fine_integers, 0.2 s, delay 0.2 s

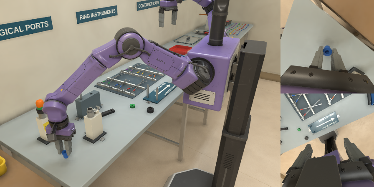R 359 -197 423, 0 0 -100, -34 -94 0, 94. L 466 576 55, 0 0 -100, 95 32 0, 26. Base. Camera -119 1047 671, 41 -78 -47, -89 -46 0
35863,-19716,42316,30905,-5484,41,9400,46633,57608,5527,18319,25520,39,2554,0,0,0

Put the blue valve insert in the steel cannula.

35839,-19818,42310,30917,-5487,45,9400,46765,51887,12627,13928,28188,-57,0,0,0,6
